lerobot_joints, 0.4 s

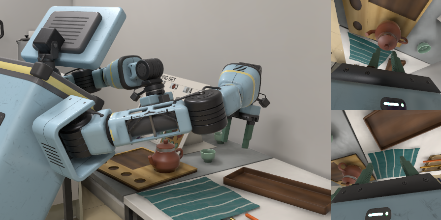R joints 147 56 -103 78 -73 110 29, 525 -427 142, -24 2 -97, -11 -99 0, 75. L joints 132 -10 -77 76 96 -84 -2, 442 -203 148, -1 -33 -94, 100 1 -1, 30. Torso joints 287. Base. Camera -592 -1235 579, 69 68 -24, 70 -71 0
{"right_j1.pos": 147.0, "right_j2.pos": 56.1, "right_j3.pos": -103.2, "right_j4.pos": 77.6, "right_j5.pos": -72.7, "right_j6.pos": 110.4, "right_j7.pos": 28.9, "right_grip.pos": 68, "left_j1.pos": 132.2, "left_j2.pos": -10.3, "left_j3.pos": -76.8, "left_j4.pos": 76.0, "left_j5.pos": 95.7, "left_j6.pos": -83.9, "left_j7.pos": -1.6, "left_grip.pos": 28, "t1.pos": 287.0, "forward.pos": 0.0, "left.pos": 0.0, "turn_left.pos": 0.0}

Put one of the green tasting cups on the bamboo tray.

{"right_j1.pos": 142.0, "right_j2.pos": 43.9, "right_j3.pos": -101.2, "right_j4.pos": 73.4, "right_j5.pos": -72.0, "right_j6.pos": 104.7, "right_j7.pos": 33.1, "right_grip.pos": 68, "left_j1.pos": 131.4, "left_j2.pos": 1.3, "left_j3.pos": -75.1, "left_j4.pos": 90.3, "left_j5.pos": 99.1, "left_j6.pos": -87.2, "left_j7.pos": -5.9, "left_grip.pos": 41, "t1.pos": 285.6, "forward.pos": -0.2, "left.pos": 0.2, "turn_left.pos": 0.0}
